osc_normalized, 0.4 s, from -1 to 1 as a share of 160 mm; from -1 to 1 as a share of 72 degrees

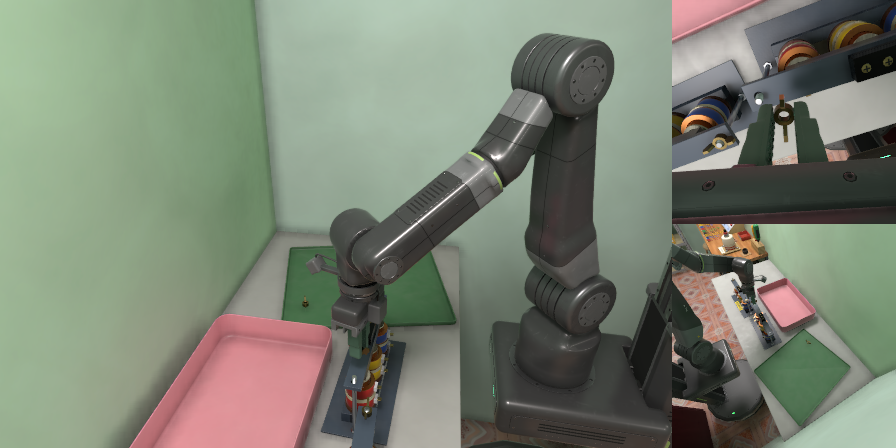R 431 182 198, 0 -1 -100, -27 -96 1, 16. Base. Camera 313 818 795, 21 -86 -48, -97 -22 -3

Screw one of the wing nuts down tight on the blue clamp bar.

[0.015, 0.128, -0.160, 0.002, 0.005, 0.083, 1.00, 0.000, 0.000, 0.000]
